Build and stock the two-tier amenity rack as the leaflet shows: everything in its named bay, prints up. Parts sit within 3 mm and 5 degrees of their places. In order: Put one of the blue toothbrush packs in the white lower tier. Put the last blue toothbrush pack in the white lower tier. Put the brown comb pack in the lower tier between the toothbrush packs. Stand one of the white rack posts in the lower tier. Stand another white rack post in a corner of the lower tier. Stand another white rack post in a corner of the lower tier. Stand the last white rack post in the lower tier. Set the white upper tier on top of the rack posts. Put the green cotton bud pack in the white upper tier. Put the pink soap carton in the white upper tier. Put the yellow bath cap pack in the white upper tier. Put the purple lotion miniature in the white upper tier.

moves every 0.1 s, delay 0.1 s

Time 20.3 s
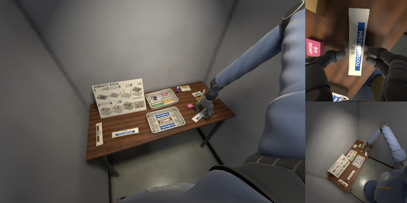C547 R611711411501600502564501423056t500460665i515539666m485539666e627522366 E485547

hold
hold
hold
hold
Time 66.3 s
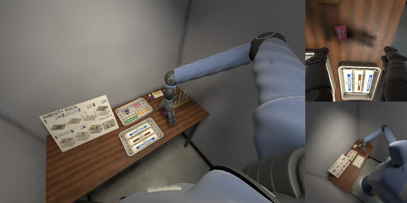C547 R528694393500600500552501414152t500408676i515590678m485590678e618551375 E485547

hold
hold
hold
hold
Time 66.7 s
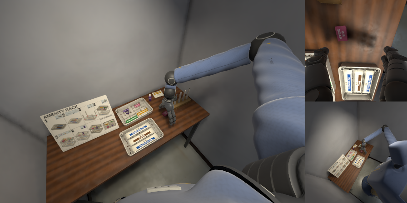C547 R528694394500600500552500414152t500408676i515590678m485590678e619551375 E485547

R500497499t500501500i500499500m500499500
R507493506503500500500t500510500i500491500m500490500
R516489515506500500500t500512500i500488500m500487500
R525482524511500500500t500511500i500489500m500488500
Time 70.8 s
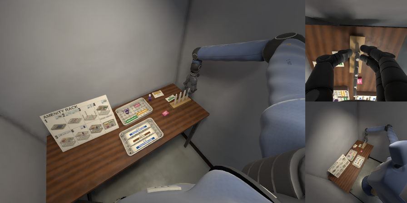C547 R584683456500600500551500414018t500480676i515520678m485520678e630549368 E485547

Rt500504500i500495500m500496500
Rt500505500i500495500m500496500
Rt500505500i500495500m500496500
Rt500505500i500495500m500496500
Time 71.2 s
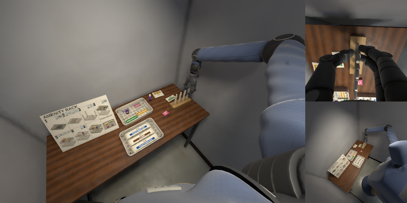C547 R584684456500600501551500414010t500484676i515515678m485517678e630550368 E485547

Rt500499500i500498500m500496500
Rt500502499i500498499m500499500
Rt500505497i500496498m500497498
Rt500507497
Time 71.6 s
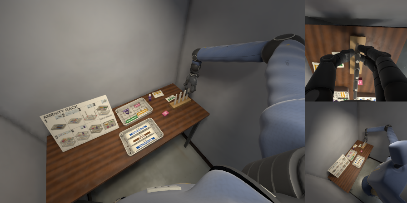C547 R584684457500600501551500414006t500485677i515513678m485514678e630550368 E485547

R499498498t500507497m500497498
Rt500506498
Rm500496499
hold
R500497498i500496498
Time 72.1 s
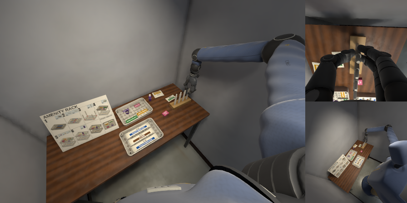C547 R584684456500600501551500414004t500487676i515512678m485515677e630550368 E485547

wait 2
R499498499
hold
R499494499
R499488498e496494502
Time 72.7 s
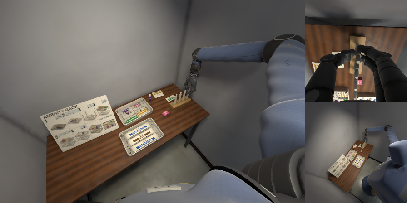C547 R584684456500600501551500414004t500487676i515512678m485515678e630550368 E485547

R499479497e501490499
R499472493501500500500
R498468482504500499500
R495468465509500498500
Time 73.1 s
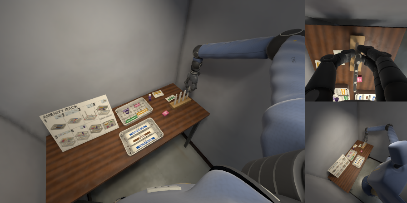C547 R584676455500600502551501414004t500487676i515512678m485515678e633545366 E485547

R490472452514500498500
R482476447518500498500
R474480448517501499500e533500469
R467485450513500500500e520500480
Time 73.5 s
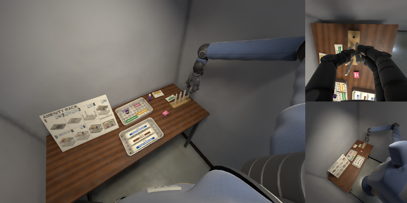C547 R580665439503598521552516416004t500487676i515512678m485515678e651542352 E485547

R464489453508500501500e509501491
R462494454
R461494456500500502500e494498506
R460496455499499502500e491497509
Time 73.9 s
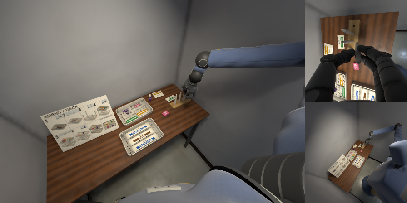C547 R568662422503594534551528419004t500487676i515512678m485515678e655542348 E485547

R460496456498499503500e486497513
R458498457e481497518
R456500458498500503500e478497520
R456501459498499503500
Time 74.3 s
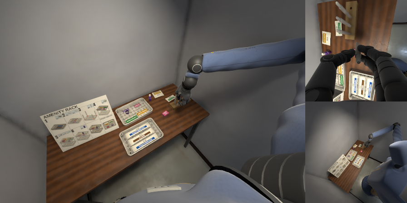C547 R552660404500594534551529419004t500487676i515512678m485515678e649540354 E485547

R456501460497499503500
R456502460497499503500
R456503460498500503500e466501525
R456503460498500503500e461500526
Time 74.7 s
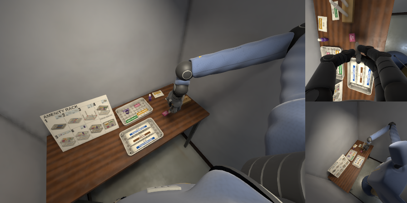C547 R532661386495595531551529419004t500487676i515512678m485515678e635539364 E485547

R455503460498499503500e457502526
R455504460498499503500e455505525
R455505461498499504500e454506523
R455505461497499504500
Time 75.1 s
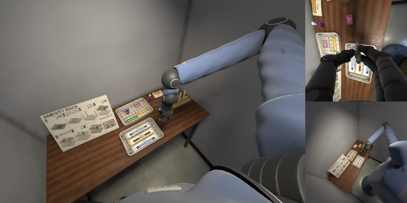C547 R514663369491595529550530418004t500487676i515512678m485515678e615539377 E485547

R456505461497499503500
R456506461497499503500i500497499m500495498
R456506461495500502500e445507515
R456507461494500501500
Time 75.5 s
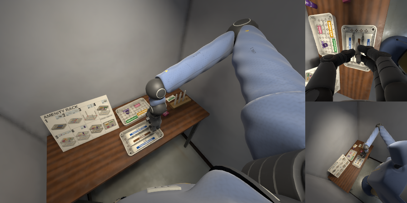C547 R496666353487596526549529418004t500487676i515512678m485515678e590542386 E485547

R455507461492499498500
R455507461488499495500
R457507462487500492500e440508503
R460508463489500492500e442507501
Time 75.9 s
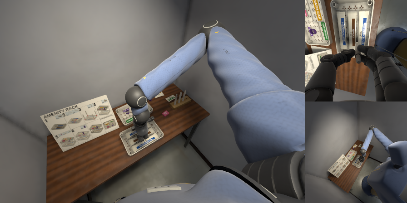C547 R478669337489598514550518415004t500487676i515512678m485514677e561545390 E485547

R466507468492500494500e449504498
R475504476494500496500e461491496
R486502485e475484496
R494499493499499499500
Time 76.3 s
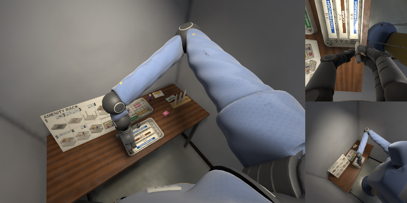C547 R465673324499600502551502414004t500487676i515512678m485514677e538545389 E485547

hold
R500500499499500500500
hold
hold
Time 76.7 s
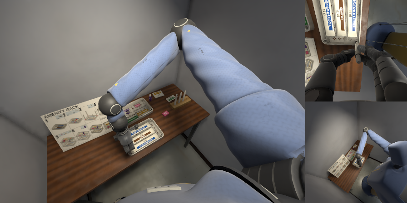C547 R463673323500600501551501414004t500487676i515512678m485514677e534542389 E485547

hold
hold
hold
hold
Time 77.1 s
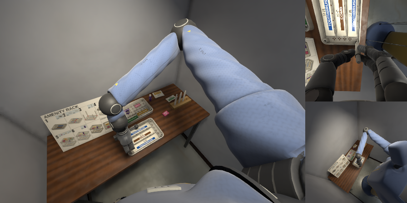C547 R463673322500600501551500414004t500487676i515512678m485514677e534542389 E485547

hold
hold
R500500499
hold
hold
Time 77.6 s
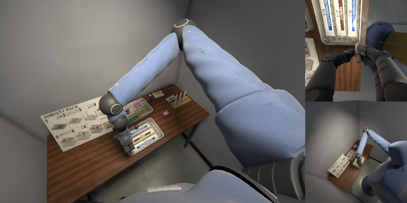C547 R463674323500600501551501414004t500487676i515512678m485514677e534543389 E485547

R499499499
hold
R499500499
R499504501
R498509503499500500500
R498512502
R499514501
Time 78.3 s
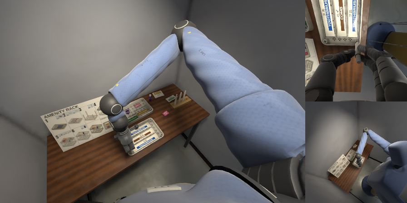C547 R463676324500600500551500414004t500487676i515512678m485514677e535545389 E485547

R499514500
R499513499
R499511498
R499509498
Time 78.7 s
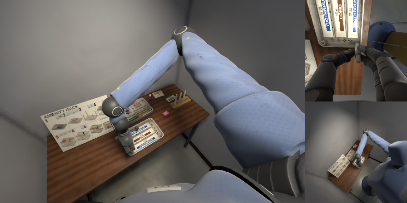C547 R463682324500600499551499414004t500487676i515512678m485514677e535550389 E485547

R499505499
hold
hold
hold
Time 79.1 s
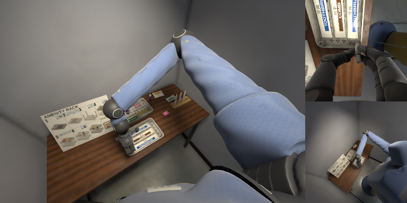C547 R463685324500600499551500414004t500487676i515512678m485514677e535552389 E485547

hold
Rt500503499i500498500m500497499
Rt500501500i500499500m500499500
Rt500499500i500501500m500501500
R499500498t500497500i500503500m500503500
Rt500496500i500504500m500504500
Rt500496500i500504500m500504500
Rt500496500i500504500
Rm500501500
